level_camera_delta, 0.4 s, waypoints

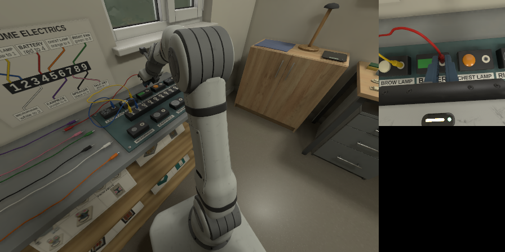R -229 365 675, -48 77 41, 65 0 76, 10. Base. Camera 1245, 0 71 70, 100 0 0

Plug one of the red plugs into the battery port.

R499521499501501500490 B500500500
